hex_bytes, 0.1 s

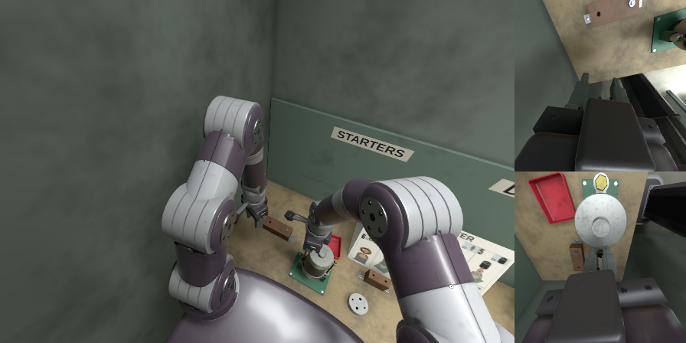R 175 704 276, 0 100 0, -32 0 -95, 12. L -10 706 378, 0 100 -1, 58 0 -81, 42. Base. Camera 927, 0 75 66, 100 0 0

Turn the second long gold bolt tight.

8008008007F8800AAFFFE8008008008008008008E6800800800
